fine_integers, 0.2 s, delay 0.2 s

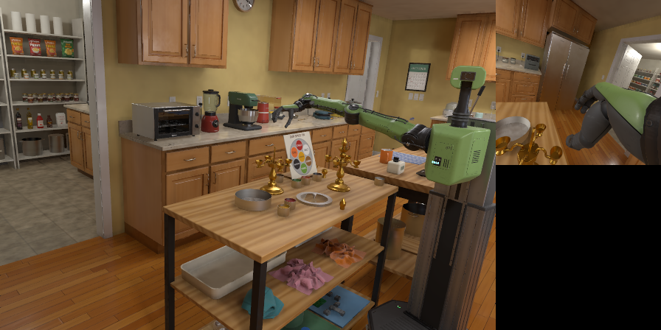R 408 -764 357, 50 17 -85, 82 -41 40, 54, tips 15 13 125, 24 81 125, 7 82 125, -10 40 66. Base. Camera 1632 799 640, -53 -81 -26, -84 53 5
40835,-76374,35686,23879,16216,7915,5361,1500,1283,12465,2370,8118,12543,668,8170,12520,-992,4039,6632,0,0,0

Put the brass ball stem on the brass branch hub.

40906,-76333,35753,23860,16266,7942,5395,1512,1253,12466,2368,8158,12552,691,8138,12532,-991,4038,6642,30,-3,-2293
